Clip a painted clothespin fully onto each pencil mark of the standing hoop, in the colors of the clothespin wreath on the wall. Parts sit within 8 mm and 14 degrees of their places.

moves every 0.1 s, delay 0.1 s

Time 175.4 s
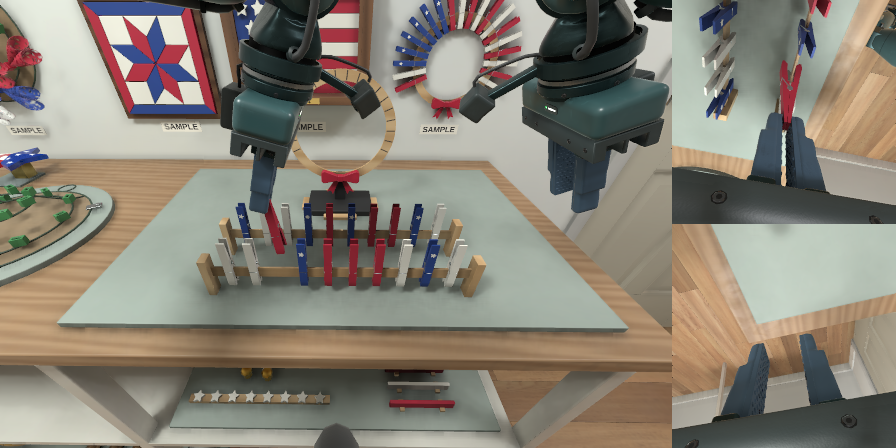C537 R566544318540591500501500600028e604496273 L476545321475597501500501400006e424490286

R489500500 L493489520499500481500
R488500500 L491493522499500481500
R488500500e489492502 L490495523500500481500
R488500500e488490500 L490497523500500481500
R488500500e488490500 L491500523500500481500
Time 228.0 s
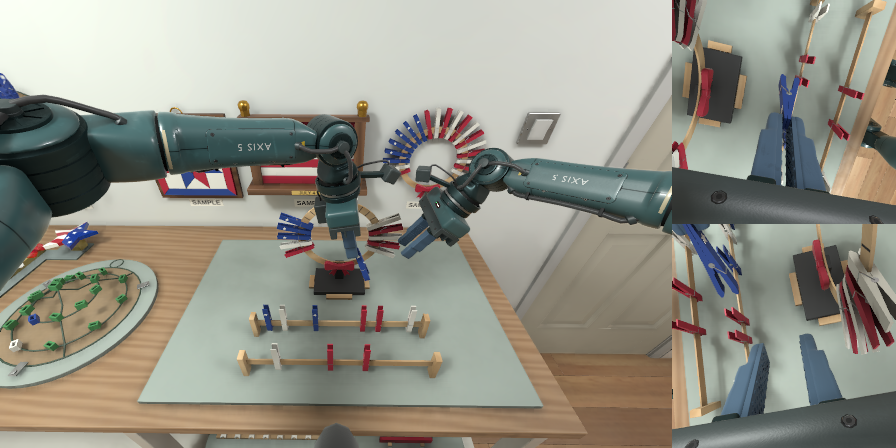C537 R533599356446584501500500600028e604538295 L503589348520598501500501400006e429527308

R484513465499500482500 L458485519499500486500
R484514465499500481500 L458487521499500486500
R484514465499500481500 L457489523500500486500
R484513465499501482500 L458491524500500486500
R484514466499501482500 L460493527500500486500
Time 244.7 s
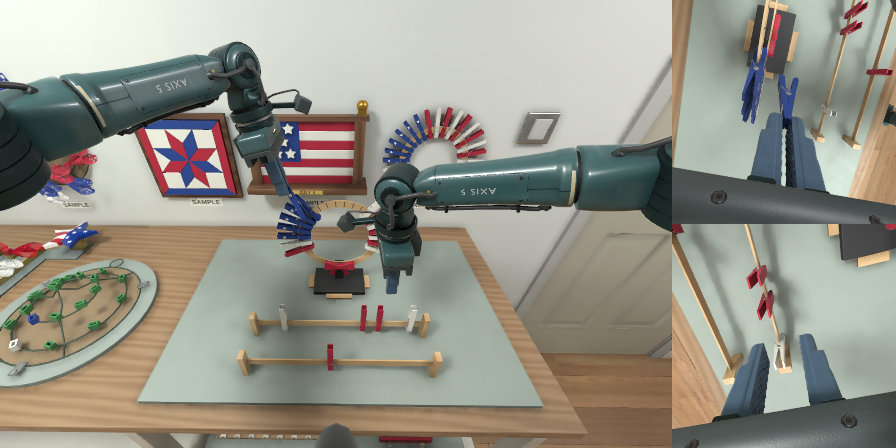C537 R526610342509600500500500600028e584531306 L473568371526597500500500400006e420525305

R498519493499501493500 L507498520
L502500508
R500500500500500500500 L500500501501500500500
hold
R500500500
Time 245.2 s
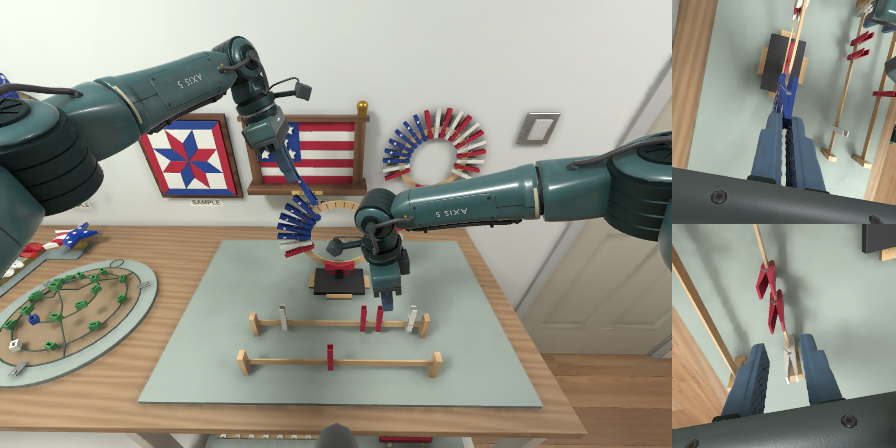C537 R526617339518598500501500600028e577533309 L476567378533594501500501400006e430527309

hold
hold
R500504499 L501503499
R499509498 L503507499
R499512497 L506511499
R499511498 L508514500
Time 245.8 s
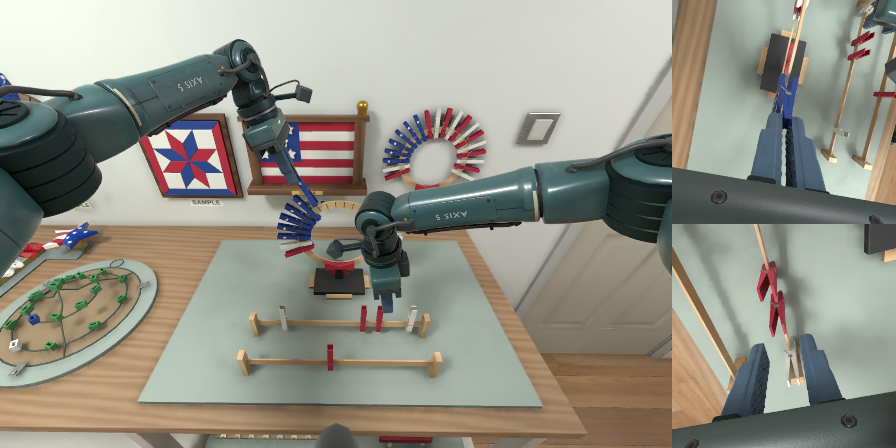C537 R526619339518598500501500600028e577534309 L477569377533594501501501400006e429528308

R500509499500499499500 L509515500
R500508500 L509515500
R500506500500500500500 L506511500
R500504500 L504506500
hold
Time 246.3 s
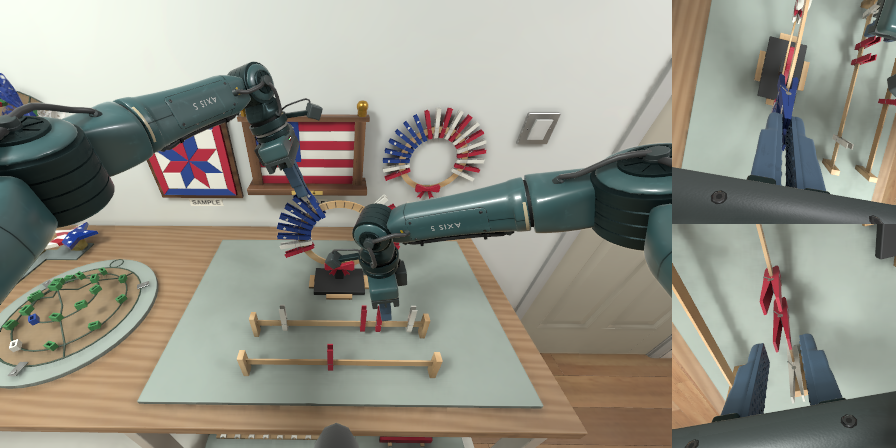C537 R525624338518598500500500600028e576537309 L481576377533594501501501400006e430531309

hold
R500500501
R500500501500500500472 L501502500499500500522
hold
hold
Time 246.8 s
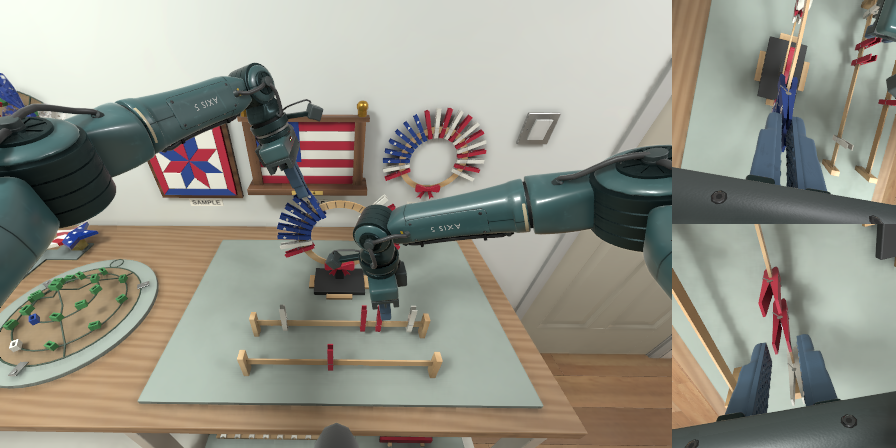C537 R526624338518598500500500600019e576537310 L481576378533594501501500400012e431531309

hold
hold
hold
R500490500
R500471500
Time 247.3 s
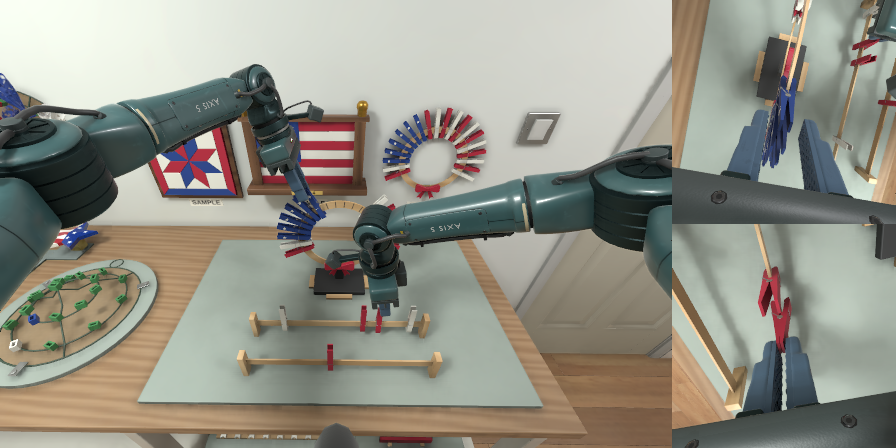C537 R525624338518598500500500600006e576537309 L481577377533594500501500400028e431531309

R500457504500500503500
R501452511500500508500
R502453518500500511500 L496493496
R502454523500500512500 L488482490
R501456526500500512500 L487485479501500501500
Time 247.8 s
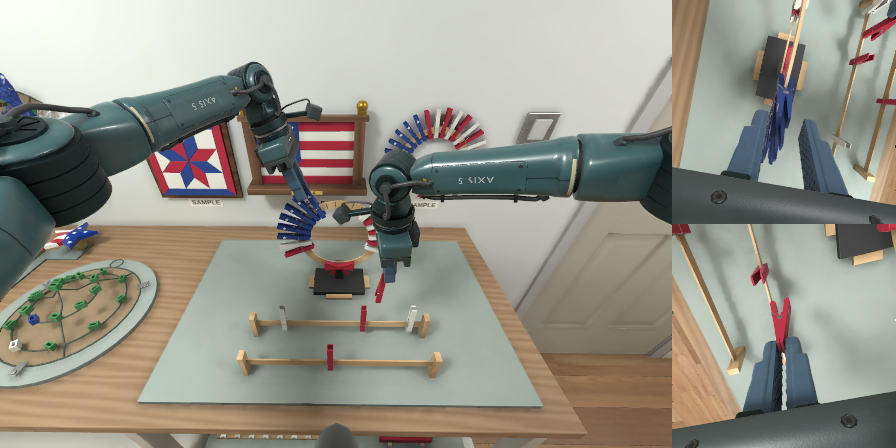C537 R526601344506600500500500600006e582529306 L480575376533594500501500400028e430531309

R501457528500500512500 L496504465500500503500
R502459529500500512500e502492497 L507521457500500503500e467497489
R503460532500500512500 L512528457500500503500
R502462534501500512500 L513530458499501503500
R501465536501501512500 L514531458499501503500
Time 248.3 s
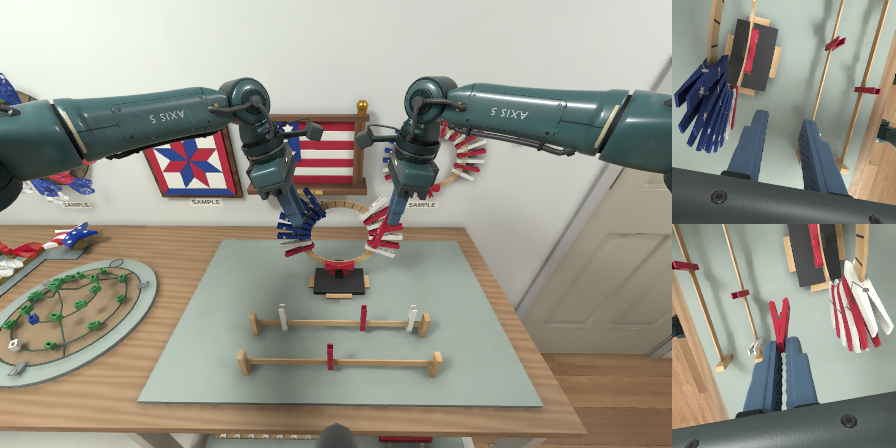C537 R526578360484599499500501600006e585525304 L481580358529596501501501400028e413527304

R500472537500501512500 L515532459500500503500
R498482537500500511500 L516532460500500503500
R497492528500500507500 L516532461499501503500
R498499514 L516532462499501503500
R500500504501501501500 L516533462500500503500e510503505
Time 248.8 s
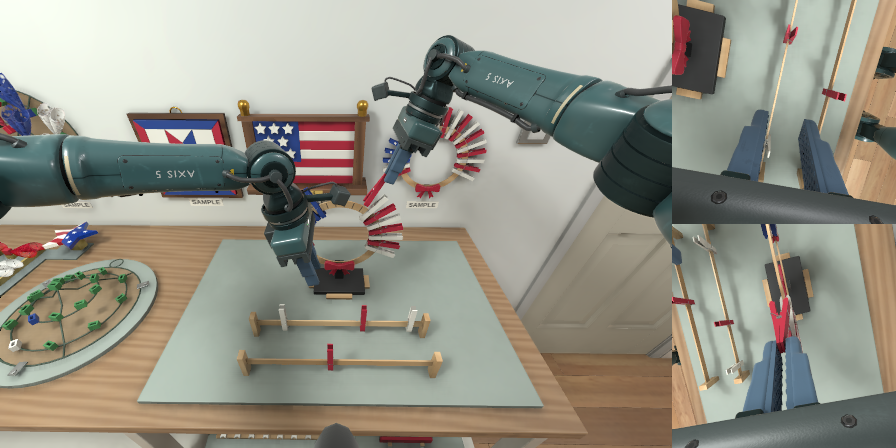C537 R526568376467594499500501600006e573527308 L489597336523597501500501400028e410530303

L516533462500500503500
L515533466500500503500
L512533473500500503500
L508525482
L503512492
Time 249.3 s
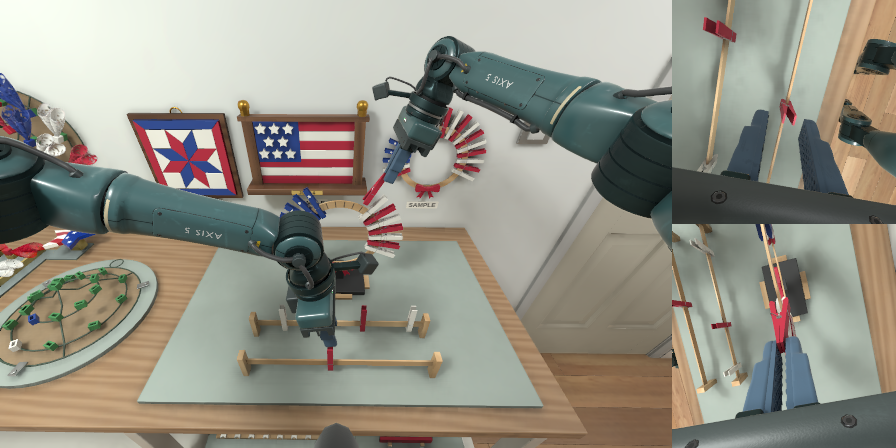C537 R526568377466594500501500600006e573527308 L497615320517598501500501400028e417534306

hold
hold
hold
R499503499 L501504501
R497507499 L502509501499500501500
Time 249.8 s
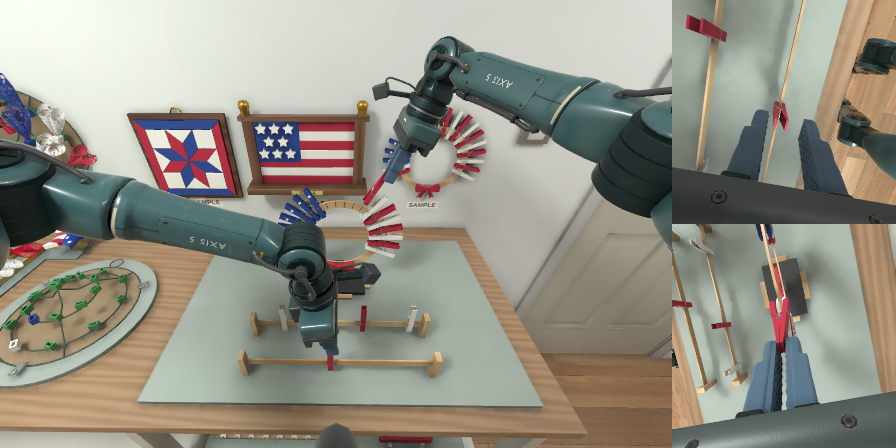C537 R526568377466594500501500600006e573527308 L497617319518598501500501400028e419535307

R494512500 L501511500
R492515501 L501511500
R491516500 L500509500
R491515500 L500508500
R494511500 L500506500
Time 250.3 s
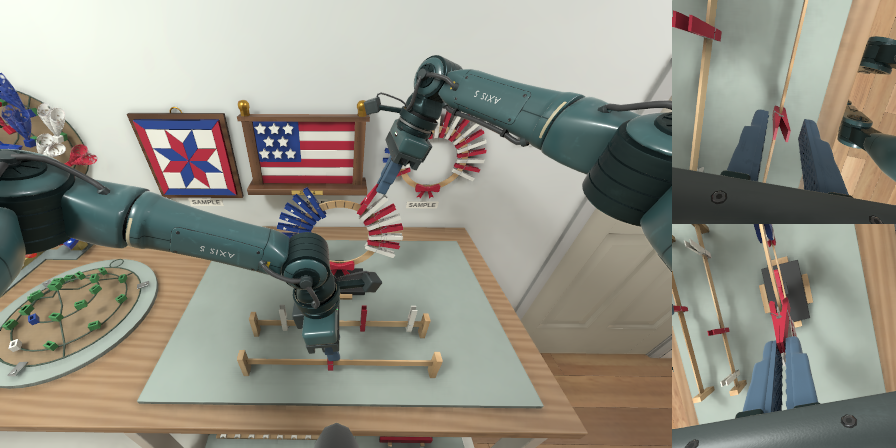C537 R522575377466594500501500600006e572530309 L498622319517599500500500400028e420538308

R497506500 L500504500
hold
hold
R499501500500499500522 L500500501500500500472
hold
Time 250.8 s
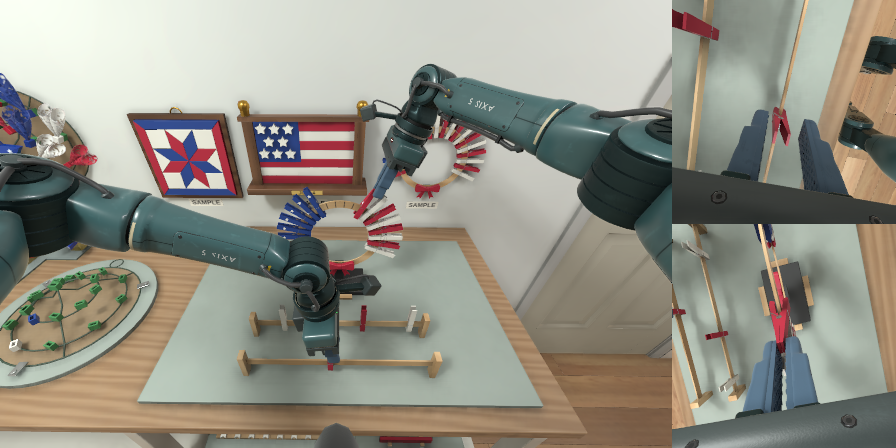C537 R521577377466594500501500600007e572531310 L498623319517599500500500400028e421539308

hold
hold
hold
hold
L500497500
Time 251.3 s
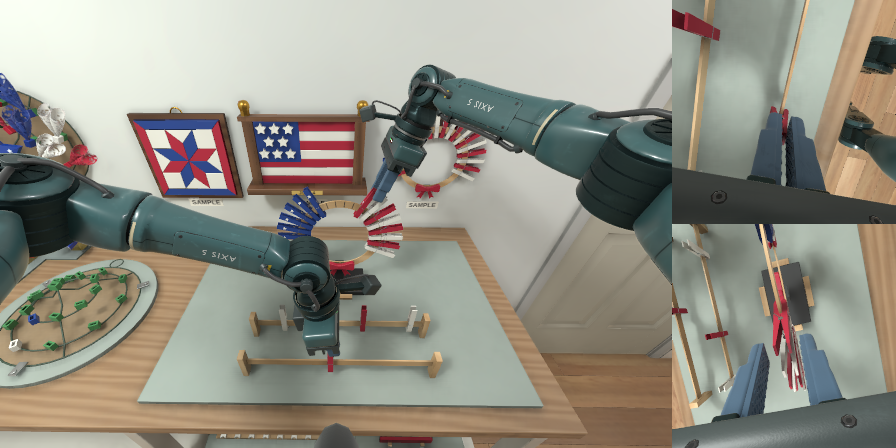C537 R521577377466594500500500600028e572531310 L498623319517599500500500400006e421539308

L500479501
R501498499 L499461504500500499500e492477495
R508489494500501499500 L497455515500500497500
R514482487 L495457529500500495500
R514495476500500498500 L494460537500500494500
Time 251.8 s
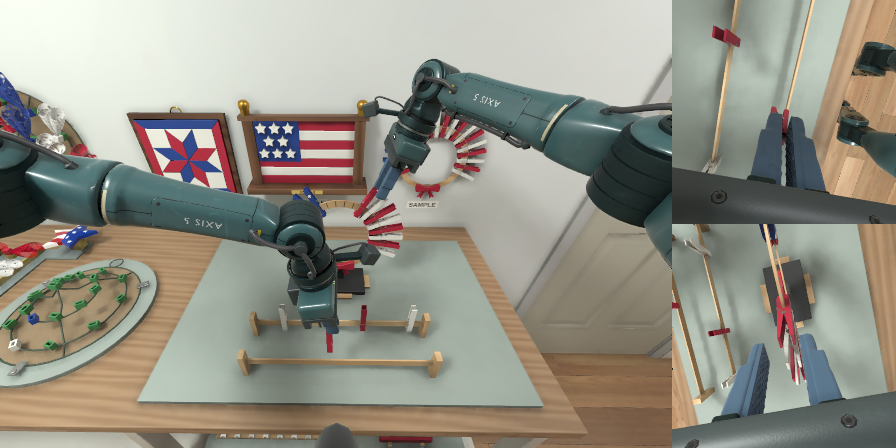C537 R523574375467594501501500600028e573530309 L497608323520598501500501400006e417532306

R511515466500499496500e538496486 L493462540500500494500
R509529463500499496500 L493464541500500494500
R509533465500500496500 L493464541500500494500
R510537467499500496500 L493464541500500494500
R512538469499500496500 L493464541500500494500
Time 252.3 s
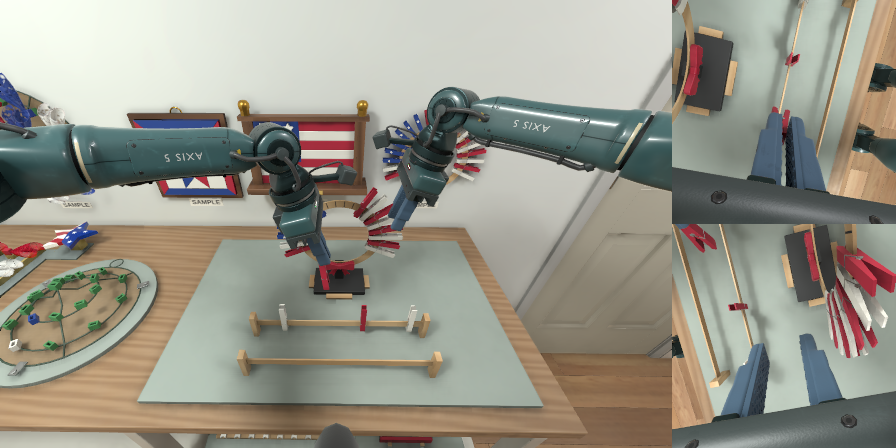C537 R528584358473596501501499600028e592529302 L493588344531595500500500400006e413530304

R513539471499500496500 L493465541500500494500
R513539473500499496500 L493465541500499494500
R513540475500499496500 L493464542501499494500
R513540478499500496500e510509494 L494465542501500494500
R511538483499500497500 L496473539501500494500
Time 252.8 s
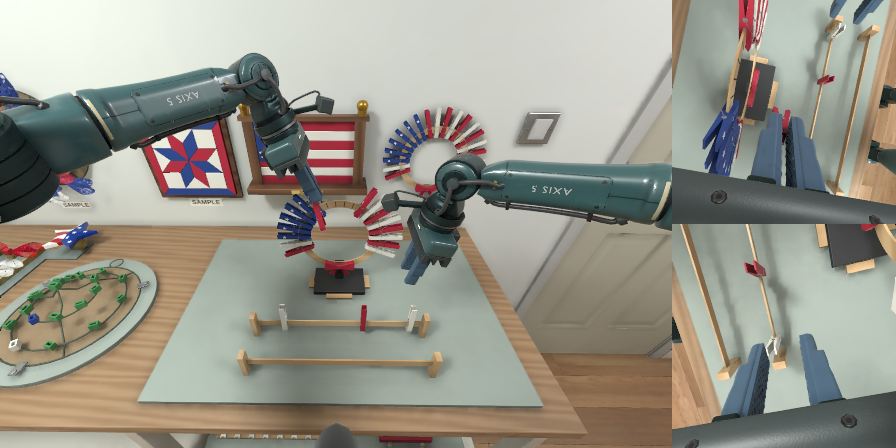C537 R535605343480598500500500600028e602535297 L489568366541591500500500400006e420528306

R508533488500500497500 L499483535500499495500
R504521493 L500492523
hold
R500500499
hold
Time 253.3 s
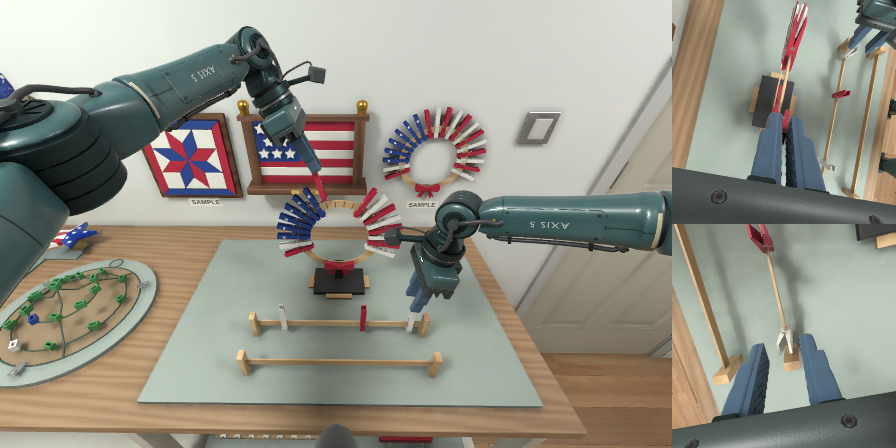C537 R538617338483599500501500600028e604539296 L488562377546589500500500400006e435527309

R500500500
hold
R500502501 L500501500
R499506500 L501505501
R498510500 L503510501
R499512500 L505514500
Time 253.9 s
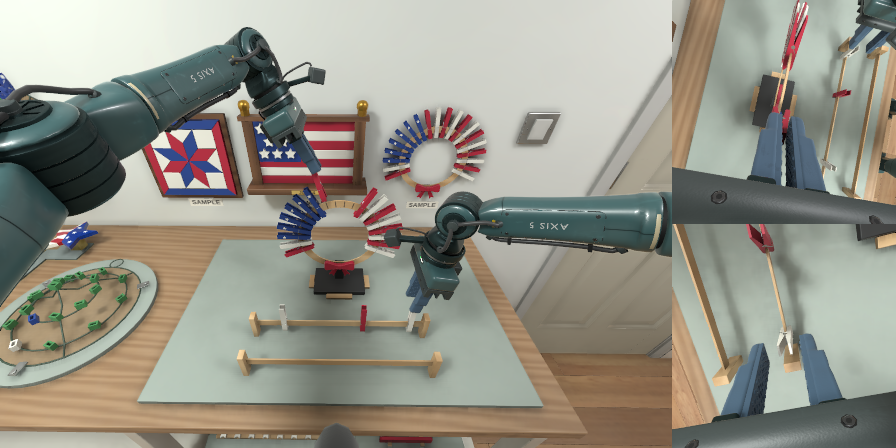C537 R538618338483599500500500600028e604540296 L488563378546589500501500400006e435528309

R500510500 L506516500
R500509500500500501500 L506518500
R500507500 L505515500
R500505500 L503510500
R500503500 L501505500
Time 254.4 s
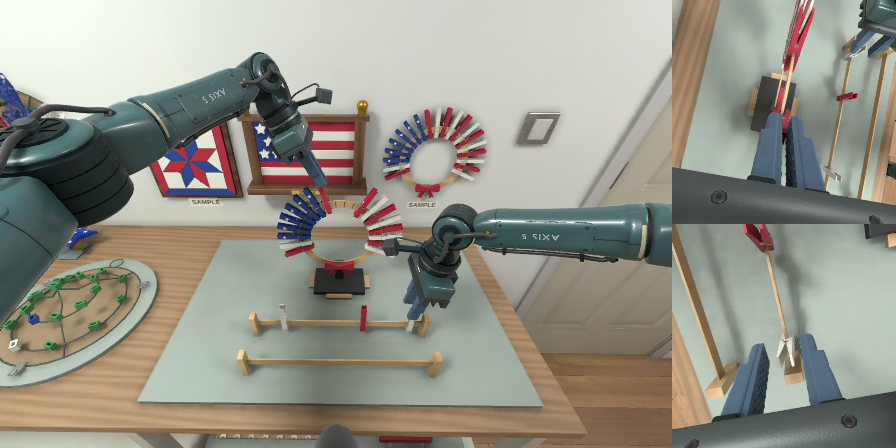C537 R538623338482598499500501600028e603542297 L491571378546589500501500400006e435532310

hold
hold
hold
R500500500500500500472 L500502500500501500522
hold
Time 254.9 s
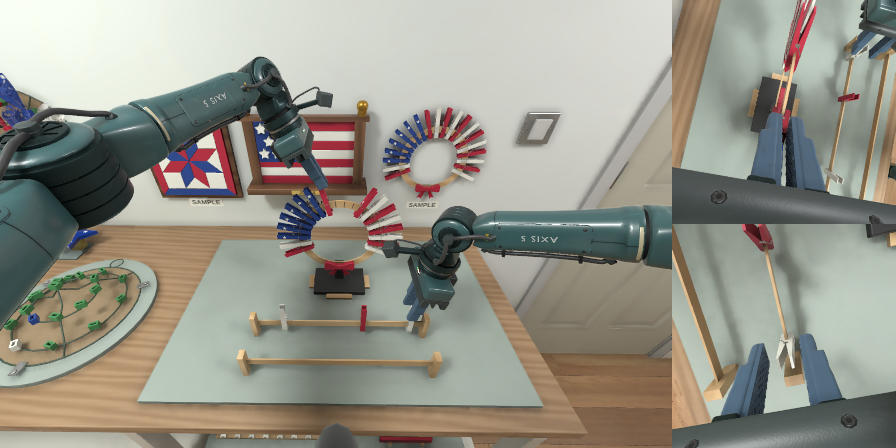C537 R538624338483598500500501600028e603543297 L491571378546589501501500400008e434532310

L501501500500500500500
hold
hold
hold
R500490501 L497493497
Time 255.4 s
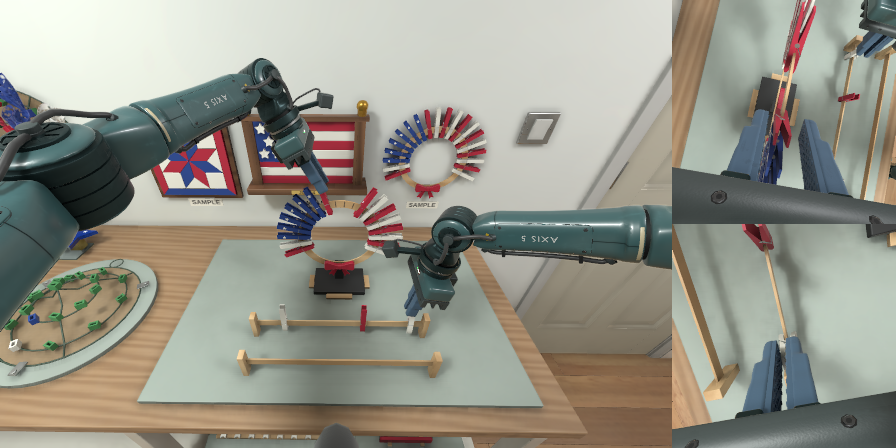C537 R538624338483598500500500600006e603543297 L492572378546589500501500400028e434532310

R499470501 L491479490
R496453505 L486480481500500501500
R490449512500500501500e494478502 L484501470e455493489
R484452520500500503500e487480507 L484524465500500501500
R481453525500500506500e486486508 L484535464
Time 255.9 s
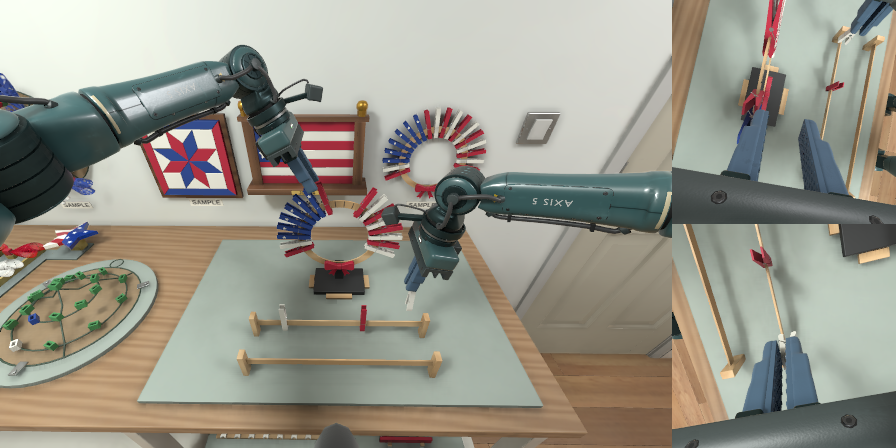C537 R535605342481598500501500600006e603536297 L486569368545589501501501400028e422529307

R481453526500500508500e485487508 L485539466499500501500
R481454527500500508500 L485541468
R480454529500500508500 L485542470500501501500
R479455530500500508500 L485544472500501501500
R480456531500500508500 L486545474
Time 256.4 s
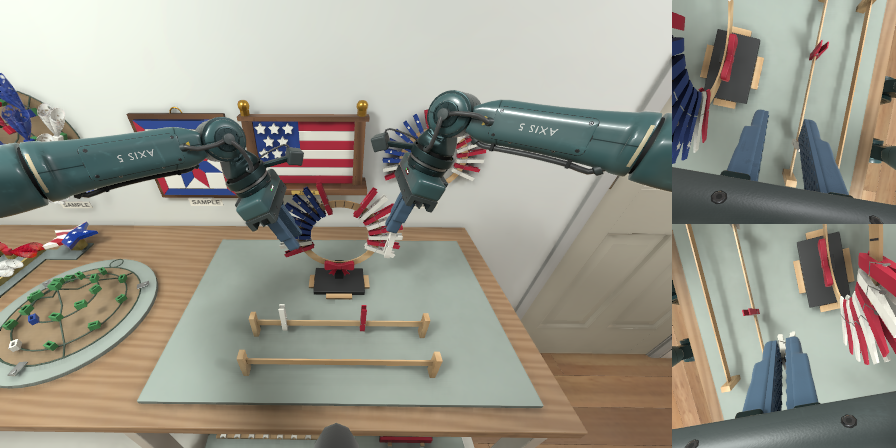C537 R525580357468595499500501600006e594529301 L478590351544590501500501400028e402535299

R480457533500500508500 L487546476500500502500
R481464535501500508500 L489545480
R482478535501500507500 L492542486
R487491530500501506500 L495534491
R494498517500501503500 L497518496
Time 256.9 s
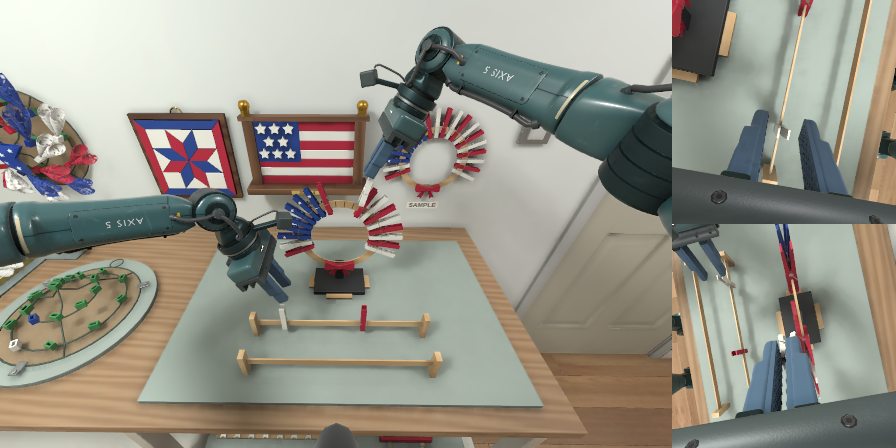C537 R514562374455589499499501600006e574526308 L473613341542591501500501400028e393545294

L499505499
hold
hold
R500501501
hold
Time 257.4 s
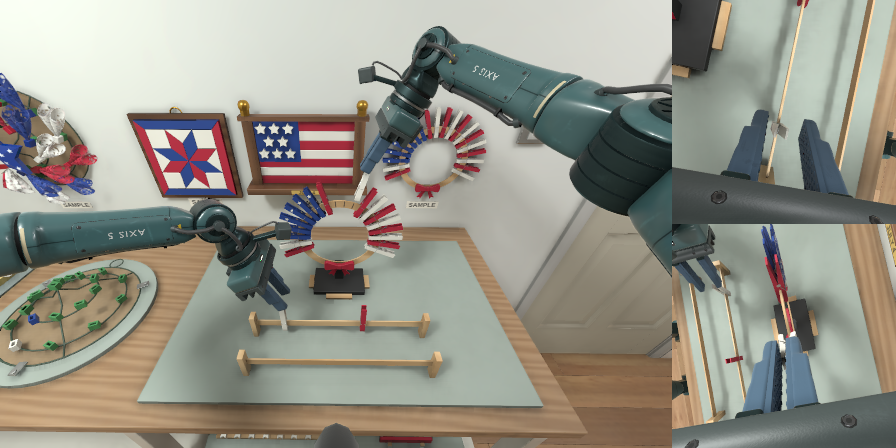C537 R513562377454589500500500600006e568527309 L472616340542591501500501400028e393547294

R499504500 L500503500
R497507501 L500507500e501499501
R496512501 L500511500
R495515501 L499510500
R495517500 L499509499
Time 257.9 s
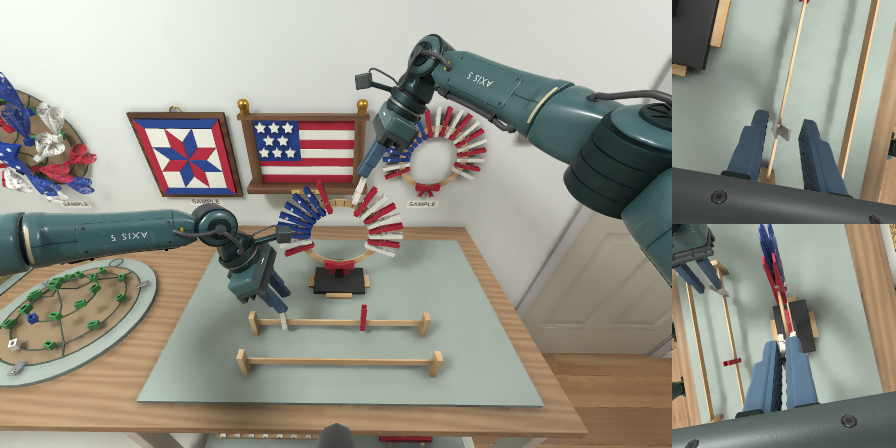C537 R512565377454589500500501600006e567528310 L472619340542591501500501400028e394546294

R494517500 L500508499
R496513500 L500507500
R497507501 L500505500
R499503500 L500502500
hold
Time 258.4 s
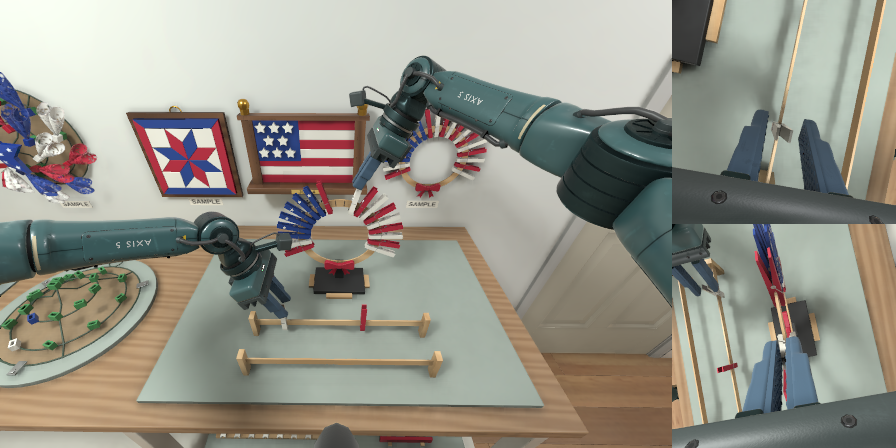C537 R510572377454589500500500600006e567531310 L472622340542591501500501400028e394548294

hold
R500502500500500500522 L500500500500500500472
hold
hold
hold
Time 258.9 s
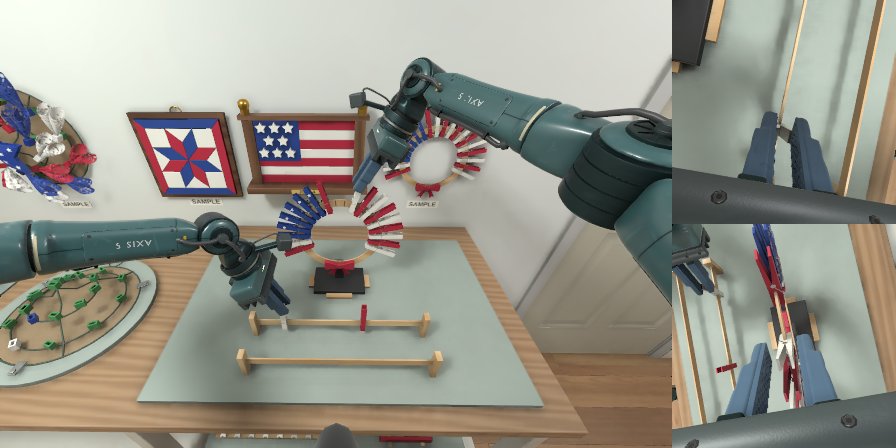C537 R510572377454589500500500600027e568532310 L472622340542591501500501400011e394548294

R499499500
hold
R500499500 L500499500
R504489496 L500485500
R509477491 L501466501
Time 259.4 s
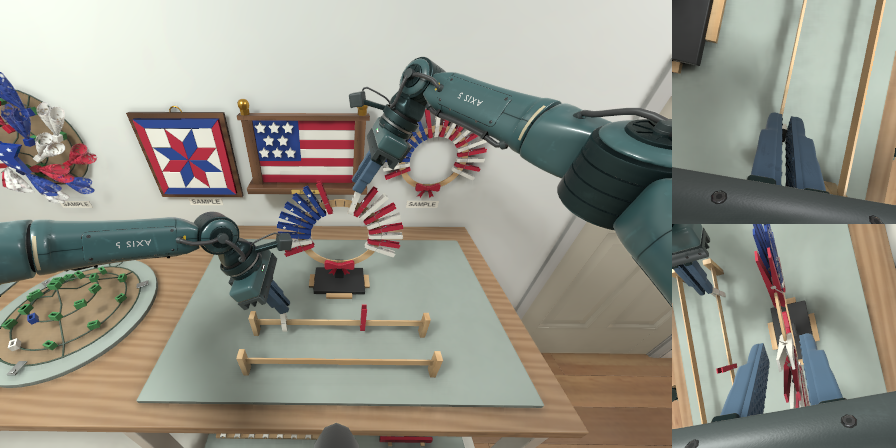C537 R510572377454589500500500600028e568532310 L472622340542591501500501400006e394548294

R509483480500500499500e527485492 L505455506
R507502467500500498500 L511454513
R504520463500500497500 L516456519499500499500
R502529465500500497500 L518457521499500498500
R499533469499499497500 L518457523500500497500
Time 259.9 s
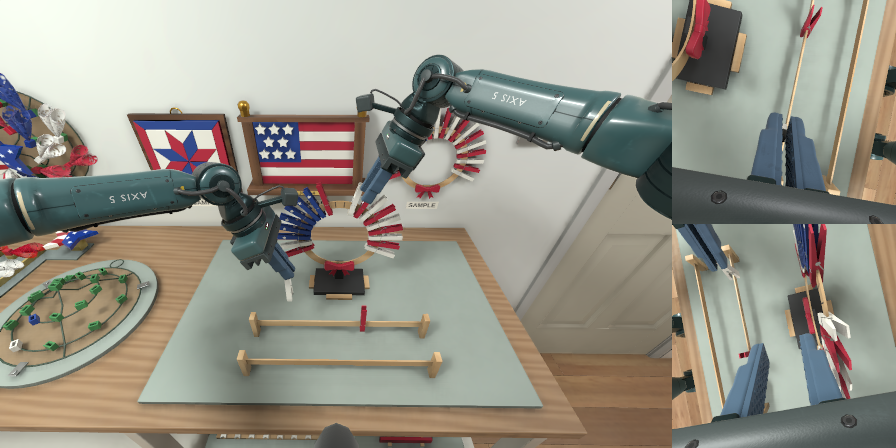C537 R513572363457590501501500600028e583528306 L477599346543590500500500400005e396540296

R499536471499499498500 L518458523
R499537474500500498500 L518460524500500498500
R500539475500500497500 L519460525500500497500
R499540477500500497500 L520460526
R498541479499500497500e504510499 L519460527501500498500
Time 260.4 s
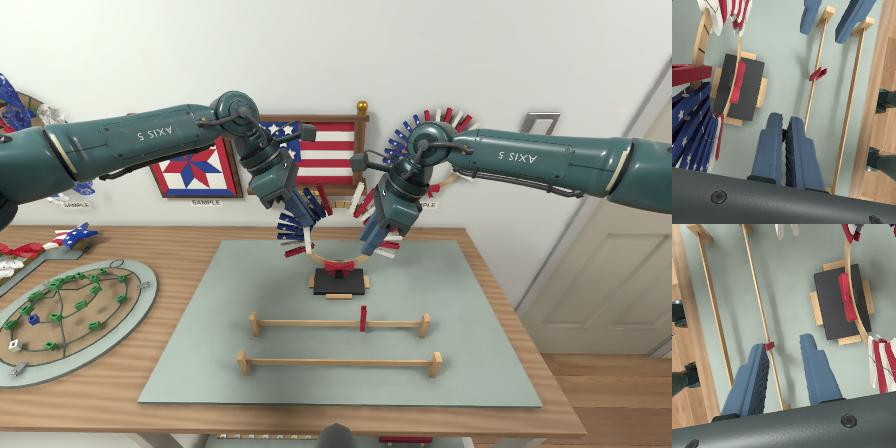C537 R513592348461592500500500600028e592534303 L486577359547588500500500400005e408534303

R498541481e502511500 L519462528501500498500
R498542483500500498500 L519464530500500497500
R499539486500500497500 L517475531
R498534490 L514488531501499498500
R499522495500500499500 L508497522
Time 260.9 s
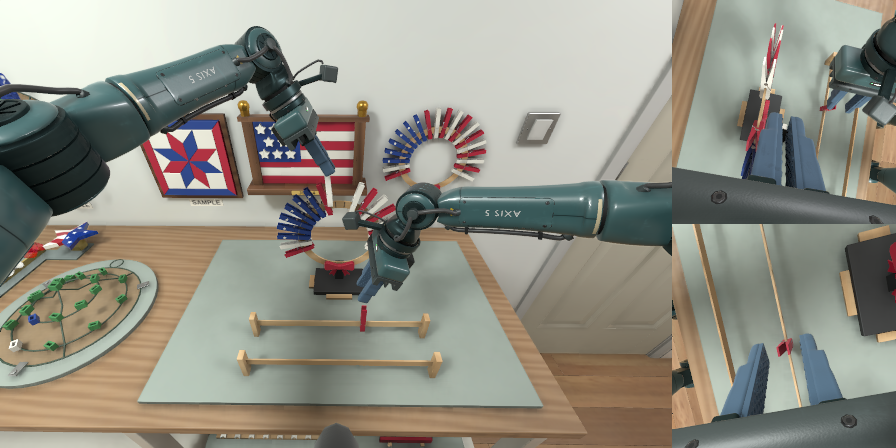C537 R512613339466594500500501600028e593540303 L496560374550587499499500400005e431527309

hold
R500500499 L499500502
hold
R500500500
hold
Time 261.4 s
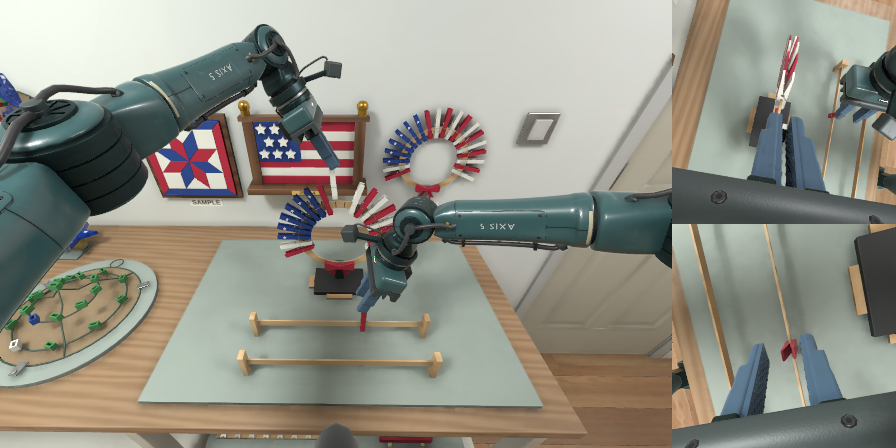C537 R512617338466594500501501600028e593543303 L497560378551586501500501400005e440528309

R500501501 L500502500
R500505500 L500505500
R500510500 L500509501
R501512500 L501514501
R501511501 L502517500
R500509501 L502518499
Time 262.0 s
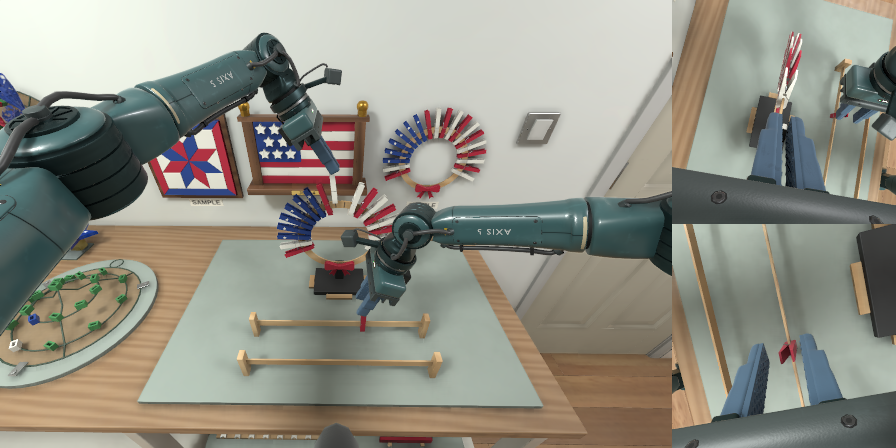C537 R512620338466594499501501600028e592544303 L497563378551586501501501400005e439529310

R500507500 L502516500
R500505500 L501512500
R500503500 L500506500
hold
R500501500
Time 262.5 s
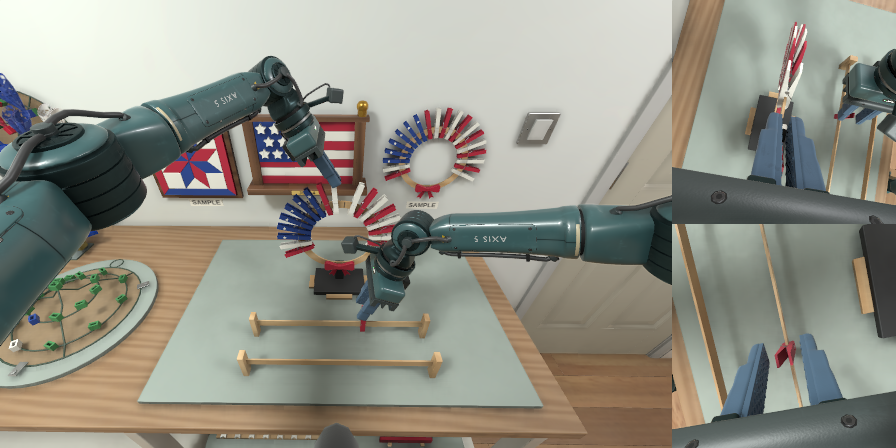C537 R513624339466594500501501600028e592546304 L498570378551586501501501400006e437533310

R500501500500500499472 L500503500499500500523
hold
hold
hold
R500500500
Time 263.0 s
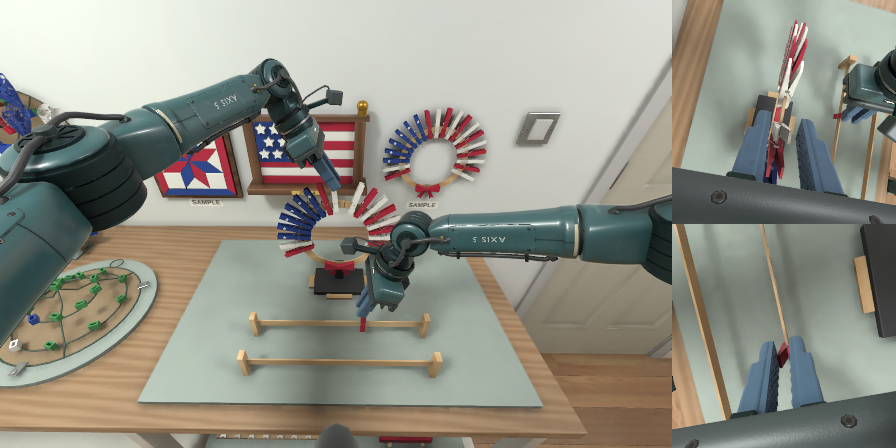C537 R513624338467594500501500600007e591546304 L498571378551586501501500400028e437533310

L500499500
R500499500 L500499500500500500540
R500487500 L497487496500500500540
R500469500 L493472491500500500540
R499456503500500501500e503478498 L483470481500500500540
R498453508500500502500e501478498 L472482469500500501540e446486487
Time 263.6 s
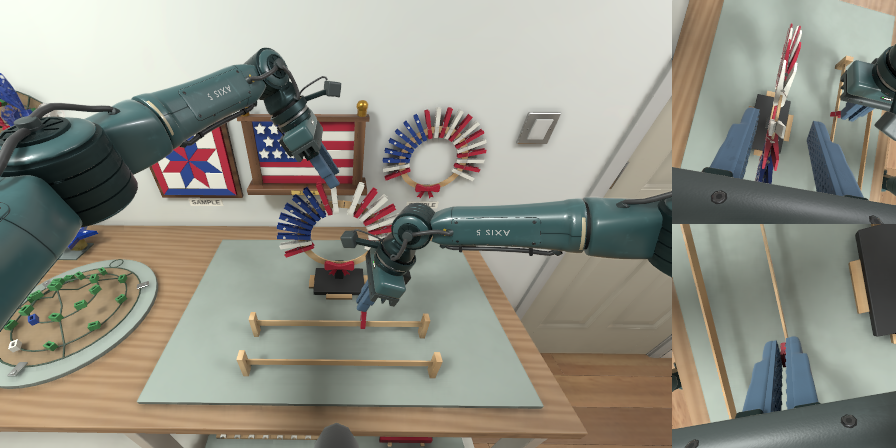C537 R512618338467594500501501600006e592543303 L497565376551586501501500400047e435530309

R496455515 L463493464500500502540e439489482
R494457520500500502500 L460499465500501502540
R494459524500500502500 L459501468499501502536
R494460526500500502500 L457502470499501502500
R493461527500500502500 L455503472499501502500
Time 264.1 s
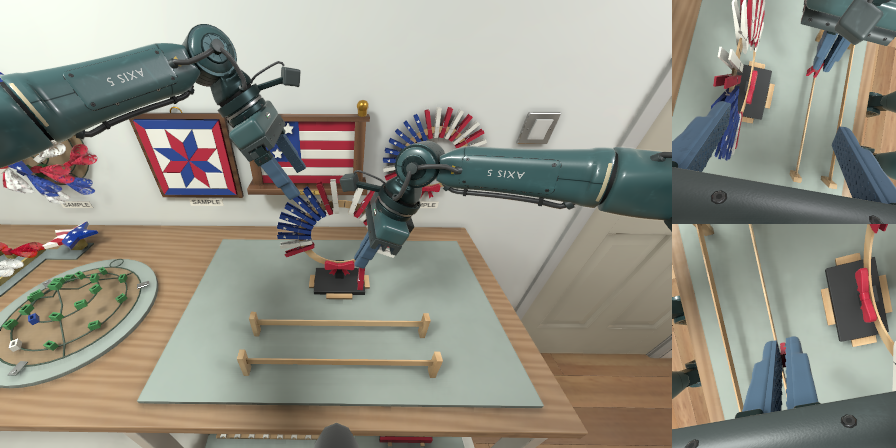C537 R510594347463593500501500600006e590534304 L479560359549587501500501400092e407526300

R493462528500500502500 L454504473500501502500
R493462529500500503500 L454504475500500503500
R493463530 L454504476499500503500
R494463530501500502500 L454503477499501503500e471503470
R494464531501500502500 L454504478e474503470
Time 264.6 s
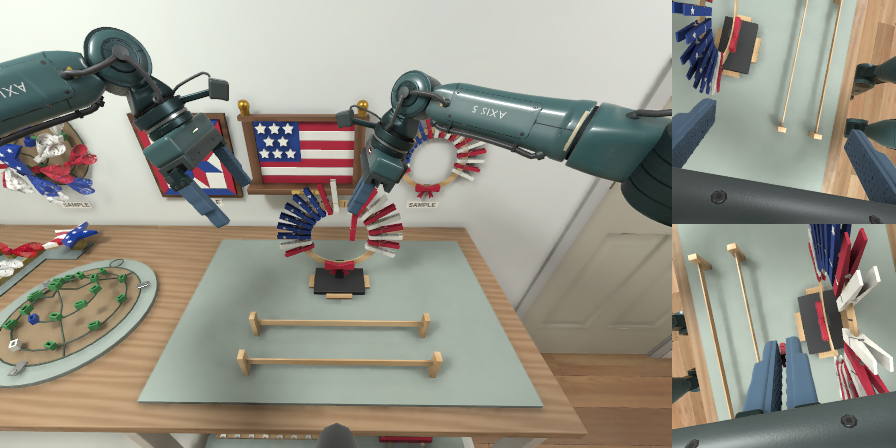C537 R507574362459591499500501600006e579529307 L455562345545589501500501400110e387529286

R495472530500500502500 L460504481499501502500
R496482529500500502500 L467503485499500502500
R498491521 L479502491500500502500
R500497510 L491501496
hold
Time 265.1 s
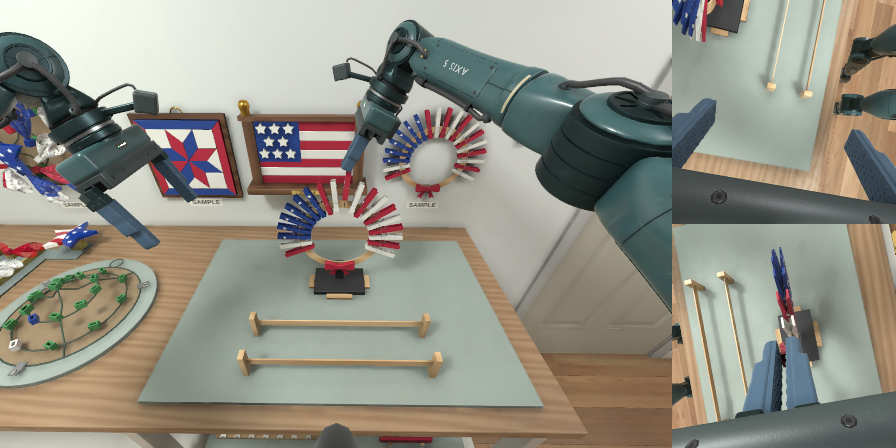C537 R504561376456590499499501600006e558526310 L436563336542591500499500400110e377531272

hold
R501504500
R501508500
R501513500
R499517501
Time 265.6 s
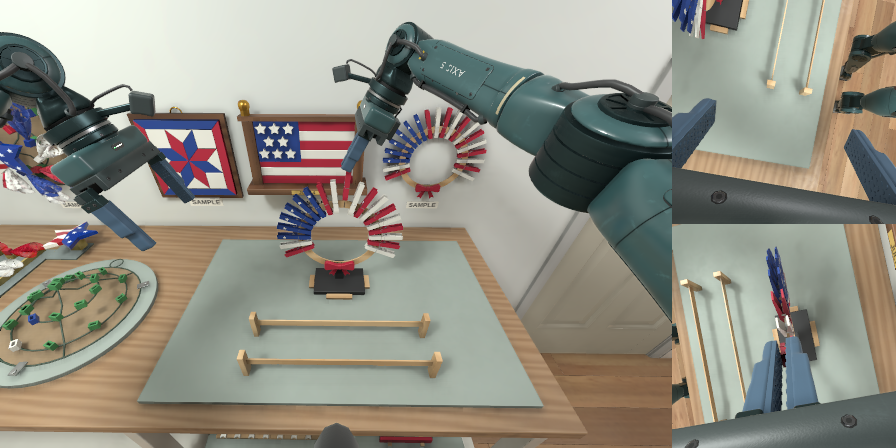C537 R504562377456590500500500600006e558527310 L436563336542591500499500400110e376531272

R498519501
R498517500
R499512500
R500507500500500500522
hold
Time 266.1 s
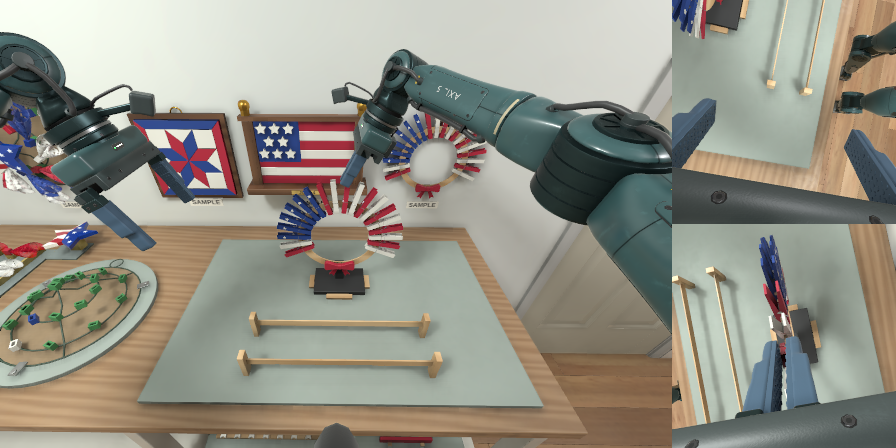C537 R504570377456590500500500600006e560531311 L436563336542591500499500400110e376531272

hold
hold
R500497499500500500540
R504481493500500500540
R509467485500500500540
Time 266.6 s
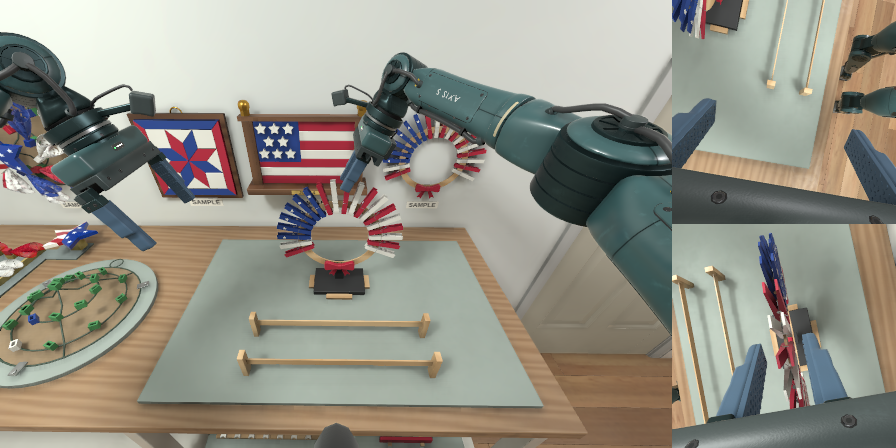C537 R504571377456590500500500600037e560531311 L436564336542591500499500400110e376531272

R518470473500500500540
R525484464500500500540e556485484
R533493461500500500540
R539497461500500500537
R544499463
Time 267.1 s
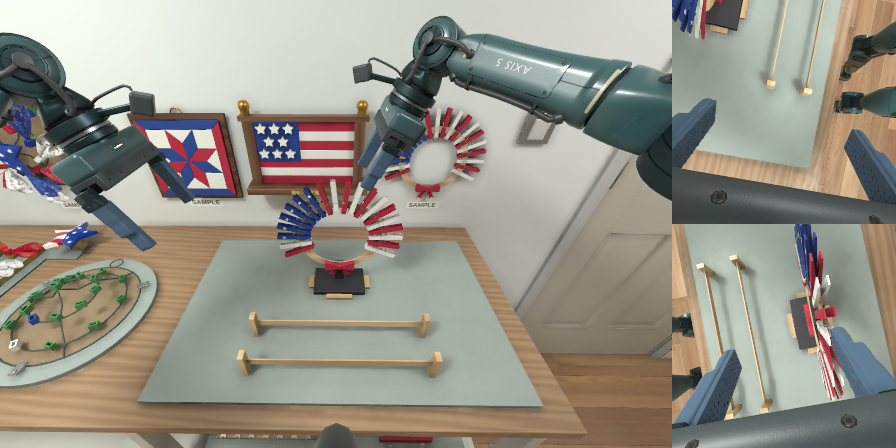C537 R514560363457590500500500600082e583523304 L436564336542591500499500400110e376531272

R547500466
R545501471
R540502476
R527501485
hold
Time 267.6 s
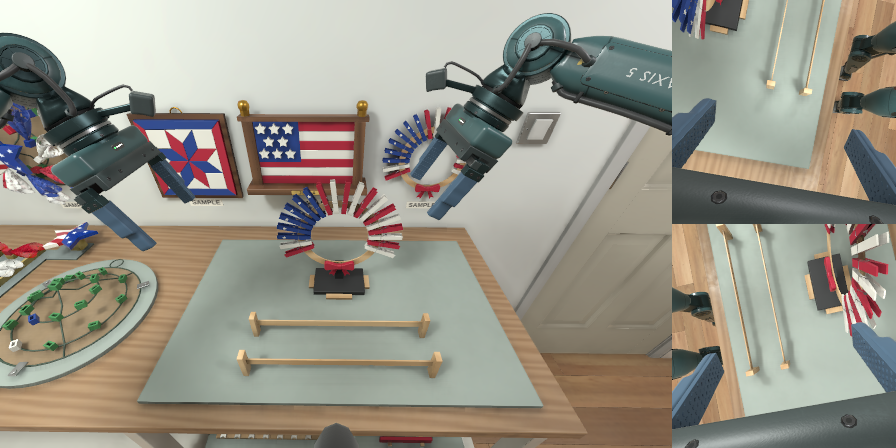C537 R537560346456590501500499600110e608525290 L436564336542591500499500400110e376531272

hold
hold
hold
hold
hold
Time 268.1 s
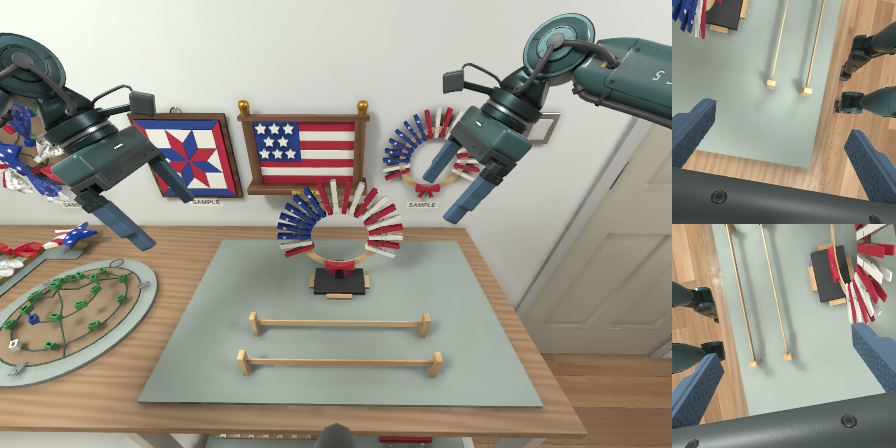C537 R539560345456590500500500600110e610526288 L436564336542591500499500400110e376531272

hold
hold
hold
hold
hold
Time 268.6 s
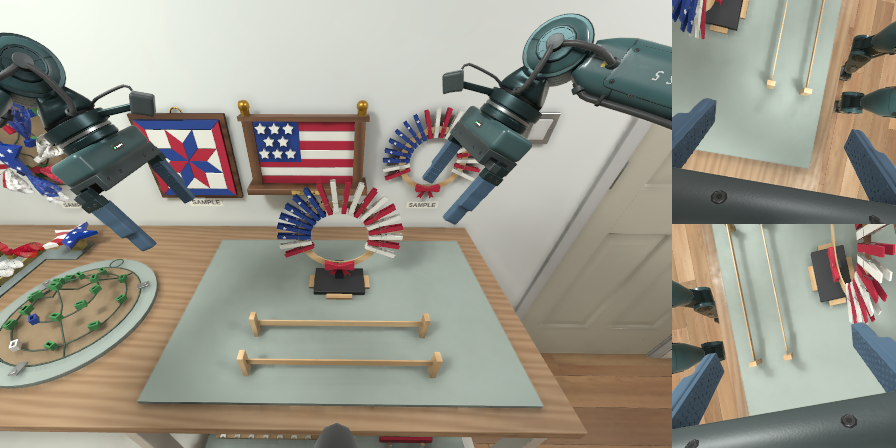C537 R539560345456590500500500600110e610526288 L436564336542591500499500400110e376531272

done
